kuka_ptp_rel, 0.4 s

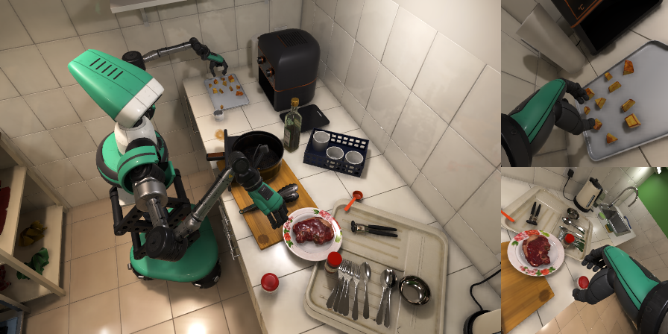R joints 118 93 -75 108 64 -109 58, 391 -532 263, -1 0 -100, 55 -84 0, 54, tips 15 12 124, 21 81 126, 4 81 126, -12 82 122, -27 84 109. L joints 120 84 -113 81 96 -54 -6, 534 536 76, -1 -1 -100, -100 3 1, 39, tips 15 -20 125, 24 -74 125, 7 -74 125, -10 -40 66, -21 -39 59. Torso joints 240. Base. Camera 170 -998 1123, 20 60 -77, 93 -36 -4

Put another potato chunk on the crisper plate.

L: PTP_REL {A1 -2.32, A2 -0.65, A3 1.64, A4 -8.86, A5 12.70, A6 -3.61, A7 -22.07}
L: GRIP(39.3)
